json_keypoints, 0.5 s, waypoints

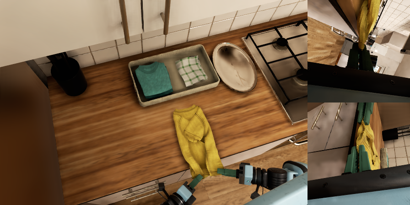R 426 -7 936, 44 84 -31, 23 23 95, 4. L 426 88 938, 43 -86 -27, 20 -20 96, 4. Base. Camera 358 306 1944, 40 -13 -91, -29 -96 1
{"right": {"points": [372.7, -107.9, 972.7, 422.7, -9.5, 924.2, 428.4, -4.1, 947.0]}, "left": {"points": [375.3, 192.1, 970.7, 428.8, 86.1, 949.9, 423.9, 90.9, 926.7]}, "base": [0.0, 0.0, 0.000]}

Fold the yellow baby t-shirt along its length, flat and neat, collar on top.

{"right": {"points": [400.2, -110.8, 1022.6, 439.9, -10.2, 969.3, 450.4, -6.8, 988.0]}, "left": {"points": [409.6, 192.8, 1023.1, 452.2, 85.2, 989.6, 442.2, 89.2, 971.0]}}
